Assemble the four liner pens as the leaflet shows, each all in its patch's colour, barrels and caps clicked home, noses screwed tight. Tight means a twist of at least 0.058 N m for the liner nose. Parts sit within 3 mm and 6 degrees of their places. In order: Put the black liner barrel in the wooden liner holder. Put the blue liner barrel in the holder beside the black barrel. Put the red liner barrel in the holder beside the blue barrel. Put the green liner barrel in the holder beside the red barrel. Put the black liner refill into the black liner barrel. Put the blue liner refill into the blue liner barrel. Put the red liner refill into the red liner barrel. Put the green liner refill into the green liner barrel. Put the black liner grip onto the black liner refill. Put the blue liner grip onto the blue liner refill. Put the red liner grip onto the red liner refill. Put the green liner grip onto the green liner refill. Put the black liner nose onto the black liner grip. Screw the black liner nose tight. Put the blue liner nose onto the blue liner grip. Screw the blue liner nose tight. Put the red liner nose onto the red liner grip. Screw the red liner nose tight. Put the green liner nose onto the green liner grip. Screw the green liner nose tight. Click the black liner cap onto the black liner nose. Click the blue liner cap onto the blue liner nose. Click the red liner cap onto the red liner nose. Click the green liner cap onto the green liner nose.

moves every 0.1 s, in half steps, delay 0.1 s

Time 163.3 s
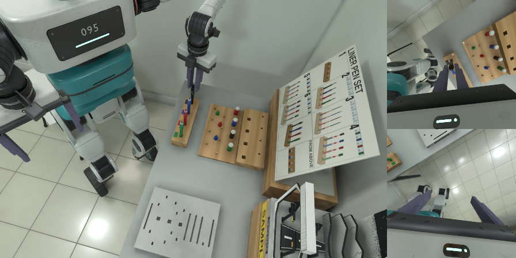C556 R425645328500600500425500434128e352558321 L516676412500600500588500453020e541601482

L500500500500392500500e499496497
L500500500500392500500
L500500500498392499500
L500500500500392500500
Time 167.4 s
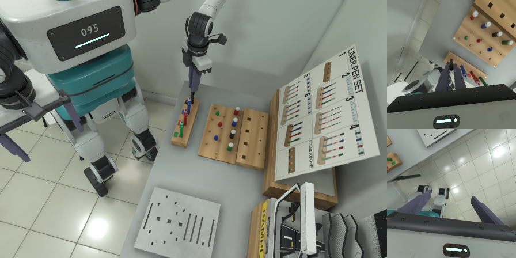C556 R425645328500600500425500434128e352559321 L516676412500600500536500407014e541601482

L501500498500608500500e501494498
L501500498500608500500
L500500500500608500500
L500500500498608499500
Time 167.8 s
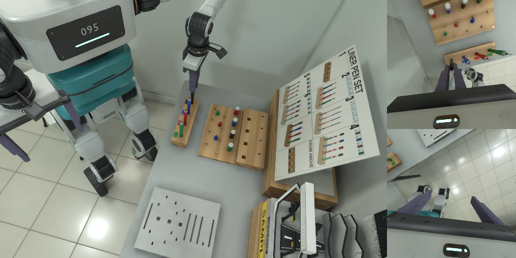C556 R425645328500600500425500434128e352558321 L516676412500600500456500410014e541601482

L500500500498608499500
L500500500500608500500e500496500
L500500500500600500510
L500500500500562500507
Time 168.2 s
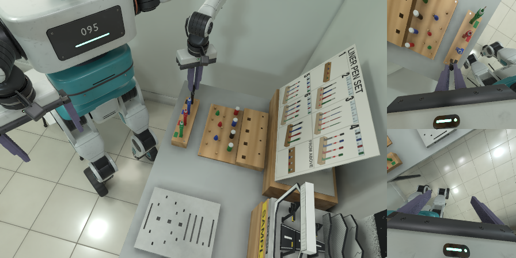C556 R424645328500600500425500434128e352558321 L516676412500600500404500473014e541602483

hold
L500500500500502500500
hold
hold
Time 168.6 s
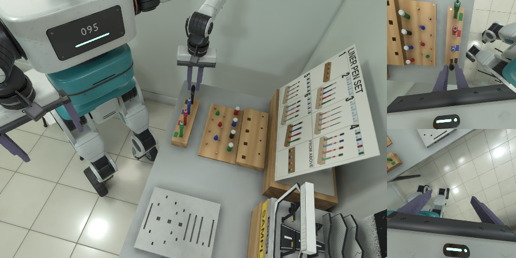C556 R424645328500600500425500434128e352558321 L516676412500600500400500500021e541602483

L500500500500492500500
L500500500500454500500
L500500500500412500500
L500500500500396500500e499492502
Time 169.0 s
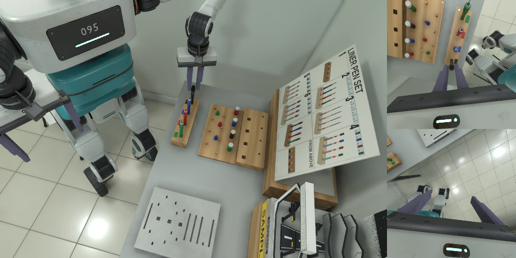C556 R424645328500600500425500434128e352558321 L516676412500600500403500475021e541602483

L500500500500392500500
L500500500500392500500
L500500500500392500500
L500500500500392500500
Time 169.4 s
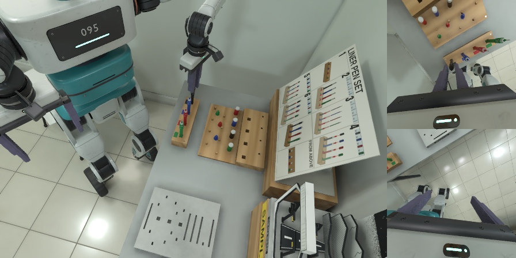C556 R424645328500600500425500434128e352558321 L516676412500600500453500412021e541601483

L500500500500392500500
L500500500500392500500e500494500
L500500500500392500500
L500500500500392500500
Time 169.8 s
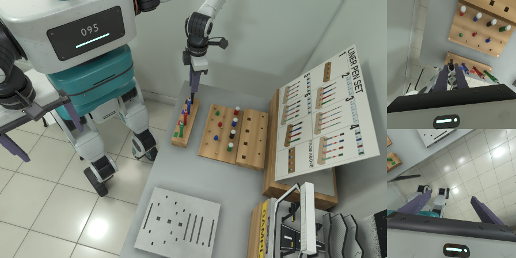C556 R425645328500600500425500434128e352558321 L516676412500600500534500406021e541601482

L500500500500392500500
L500500500500392500500e500498500
L500500500500392500500
L500500500498392499500
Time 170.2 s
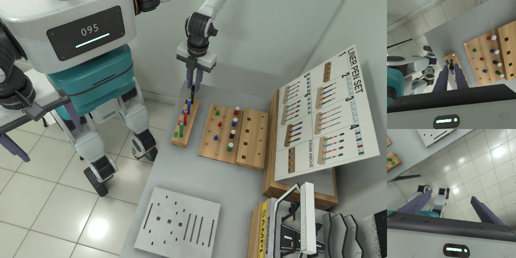C556 R424645328500600500425500434128e352558321 L516676412500600501592500462021e542601482

L500500500500392500500e500500500
L500500500500392500500
L500500500500392500500
L500500500500392500500e499496502
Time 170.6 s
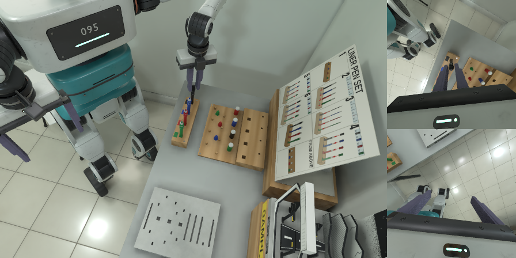C556 R425645328500600500425500434128e352558321 L516676412500600500590500543021e542601482

L500500500500392500500
L500500500500392500500
L500500500500392500500
L500500500500392500500e499496497
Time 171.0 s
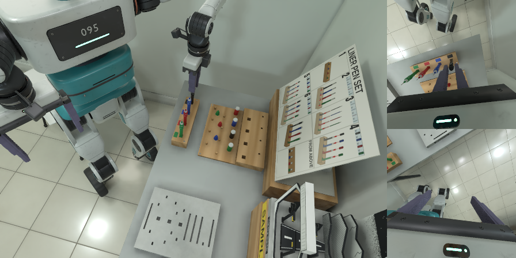C556 R424645328500600500425500434128e352558321 L516676412499600500529500596021e541601483

L500500500500392500500
L500500500500392500500
L500500500500400500500
L500500500500438500500
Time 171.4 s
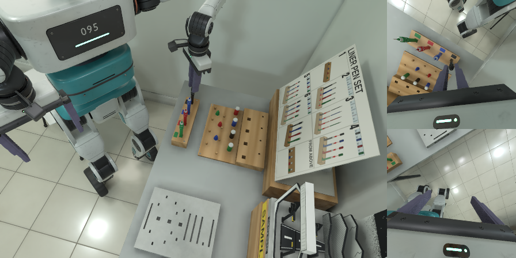C556 R424645328500600500425500434128e352558321 L516676412500600500449500586021e541601483

hold
hold
L500500500500500500479
hold
hold
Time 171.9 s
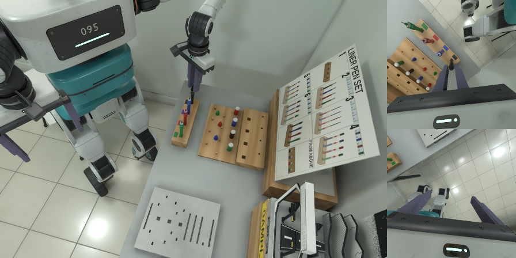C556 R424645328500600500425500434128e352558321 L516676412500600499434500575021e541602483

hold
hold
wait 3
L500500500500546500500e499494494
L500500500501592498500
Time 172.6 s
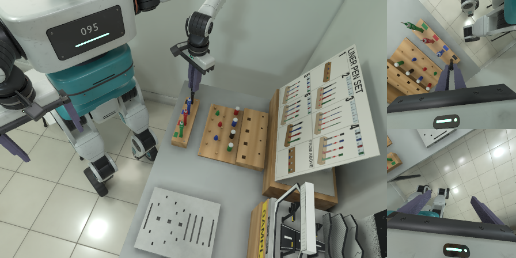C556 R424645328500600500425500434128e352558321 L516676412500600499435500576013e541602483

L500500500500606500500
L500500500500608500500
L500500500500608500500e500494493
L500500500501608498500
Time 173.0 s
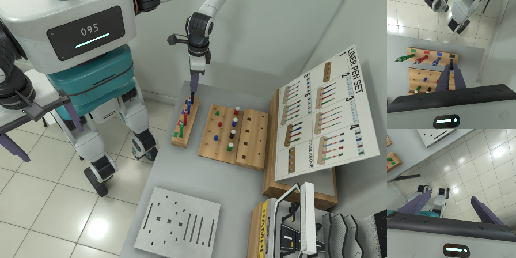C556 R425645328500600500425500434128e352558321 L516676412500600500505500600013e541602483

L500500500500608500500
L500500500500608500500
L500500500500608500500
L500500500500610500500e500496500
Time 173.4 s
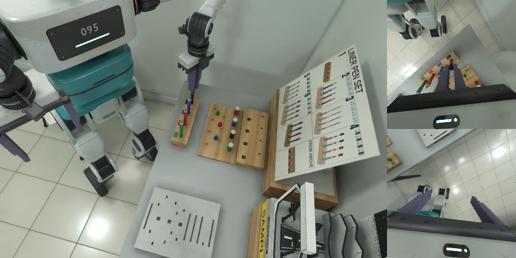C556 R425645328500600500425500434128e352558321 L516676412500600500577500563013e541601482

L502500501500608500500
L502500501500608500500
L502500501500608500500
L500500500498608499500e498496499
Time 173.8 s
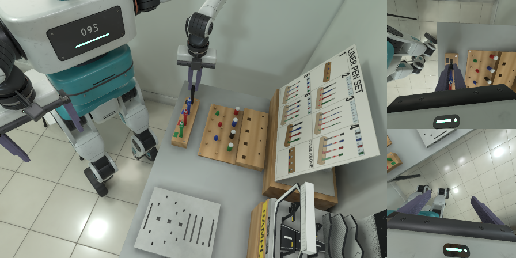C556 R424645328500600500425500434128e352558321 L516677412499600500599501485013e541602482

L500500500498608499500
L500500500501608498500
L501500498500608500500
L501500498500608500500
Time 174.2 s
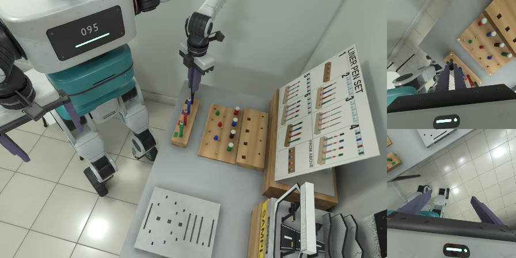C556 R424645328500600500425500434128e352558321 L516677412500600500555500417013e541601482

L500500500498608499500e498496503
L500500500498608499500
L500500500500608500500
L501500498500608500500
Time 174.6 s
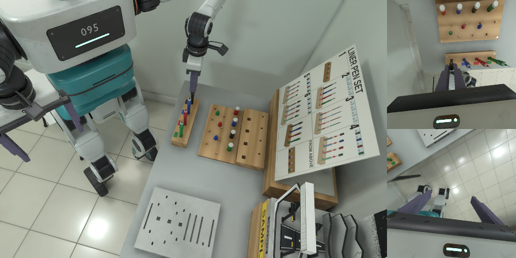C556 R424645328500600500425500434128e352558321 L516677412500600500475500403013e541601483

L500500500500608500500
L500500500500608500500e500496500
L500500500500608500500
L500500500500600500510
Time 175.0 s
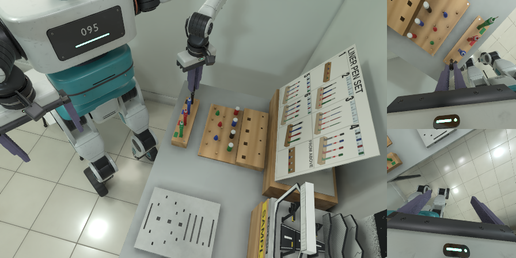C556 R425645328500600500425500434128e352558321 L516677412500600500412500453013e541602482

L500500500500562500507
L500500500500522500500
hold
hold
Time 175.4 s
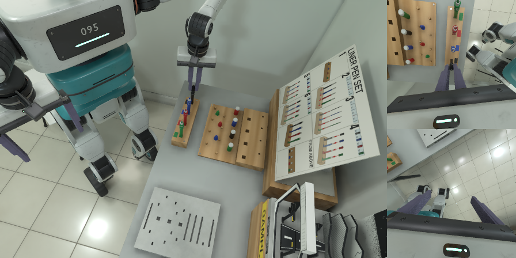C556 R424645328500600500425500434128e352558321 L516677412500600500400500501013e541602482

hold
L500500500500492500500
L500500500500456500500
L500500500500416500500e499492502
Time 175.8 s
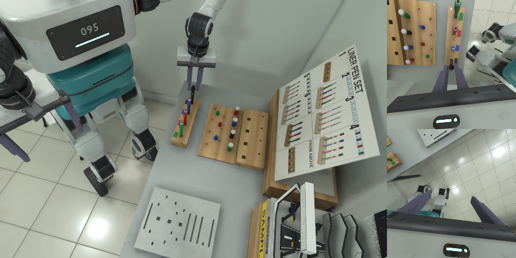C556 R424645328500600500425500434128e352558321 L516677412500600500400500498020e541602482

L500500500500400500500
L500500500500398500500
L500500500500398500500
L500500500500398500500
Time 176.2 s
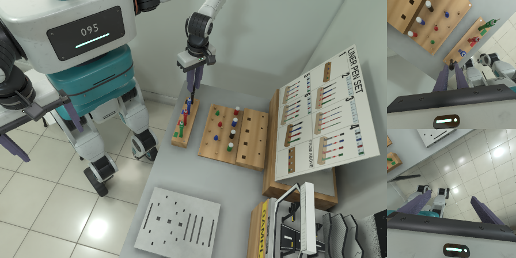C556 R424645328500600500425500434128e352558321 L516677412500600500425500434020e541601483

L500500500500398500500
L500500500500398500500e500496500
L500500500500398500500
L500500500500398500500
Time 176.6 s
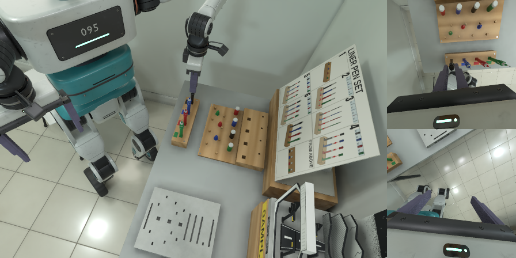C556 R425645328500600500425500434128e352558321 L516677412500600500494500400020e541602482

L500500500500398500500
L500500500500398500500e500498500
L500502500500398500500
L500500500500398500500
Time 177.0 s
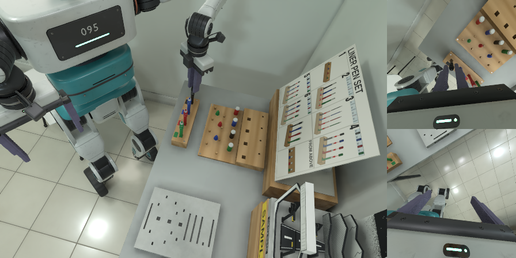C556 R425645328500600500425500434128e352558321 L516677412500600500567500426020e542602482

L500500500500398500500e500496504
L500500500500398500500
L498500499498398499500
L500500500500398500500
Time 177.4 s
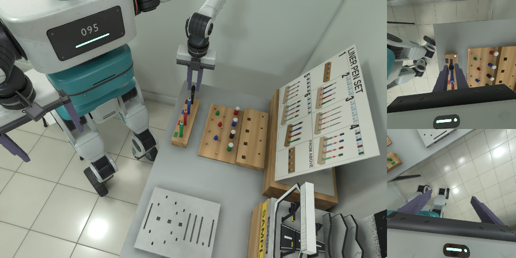C556 R424645328500600500425500434128e352558321 L516677412500600500600500495020e541601482

L500500500500398500500e500496500
L500500500500398500500
L500500500500398500500
L500500500500398500500
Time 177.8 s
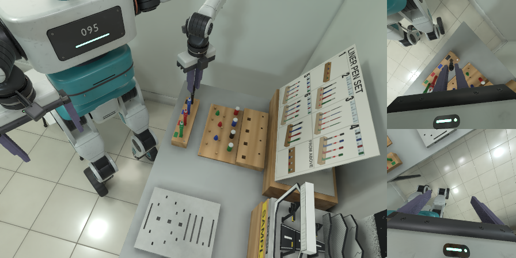C556 R424645328500600500425500434128e352558321 L516677412500600500574500567020e541601482

L500500500500398500500e499496497
L500500500500398500500
L500500500500398500500
L500500500500406500500
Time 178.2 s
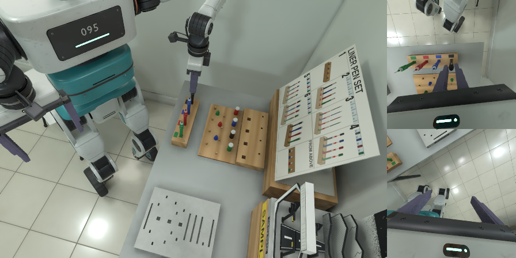C556 R425645328500600500425500434128e352558321 L516677412500600500504500600020e541601483

L500500500500442500500
L500500500500480500500
hold
L500500500500500500479
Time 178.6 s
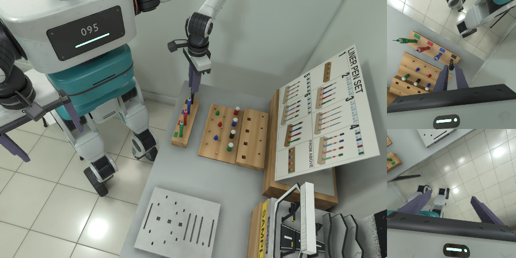C556 R424645328500600500425500434128e352558321 L516677412500600500459500591020e541602483

hold
hold
hold
hold
hold
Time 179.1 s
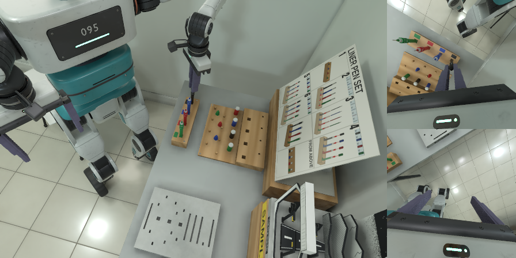C556 R424645328500600500425500434128e352558321 L516677412500600500459500591014e541602483

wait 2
L500500500500544500500e499490494
L500500500500588500500
L500500500500600500500
L500500500500600500500
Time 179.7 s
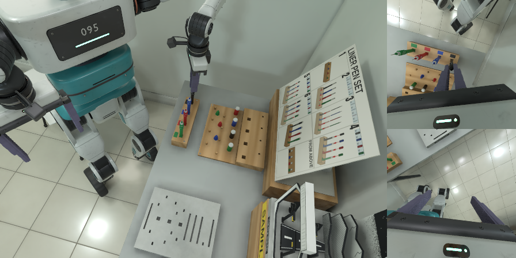C556 R424645328500600500425500434128e352558321 L516677412500600500491500600014e541601483

L500500500500602500500
L500500500500602500500
L500500500501602498500e502496497
L500500500501602498500
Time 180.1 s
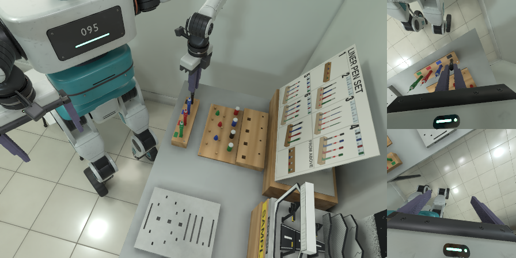C556 R424645328500600500425500434128e352558321 L516677412499600500564500577014e541602482

L502500501500602500500
L502500501500600500500e500500504
L500500500500600500500
L500500500501602498500
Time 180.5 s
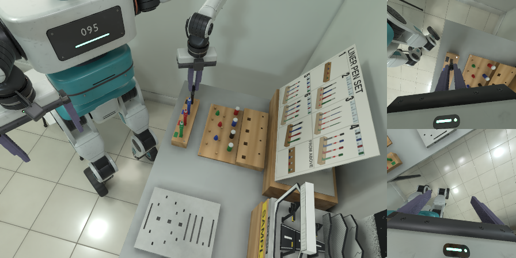C556 R424645328500600500425500434128e352558321 L516677412499600500600501509014e541602482

L500500500500602500500e500496500
L502500501500602500500
L500500500498602499500
L500500500498602499500
